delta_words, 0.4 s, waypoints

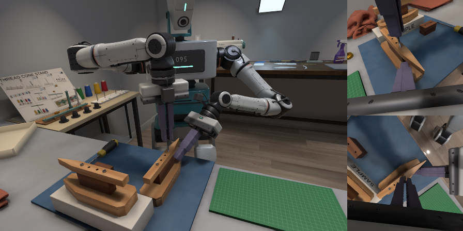R -35 272 500, -1 100 0, 95 1 32, 8. L -5 366 527, -64 59 -49, -60 1 80, 0. Camera 422, -2 38 92, 100 6 0

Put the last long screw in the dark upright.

R down 11 near 1 tipaway 0 close 8 L right 2 down 15 away 1 tipaway 2 tipright 2
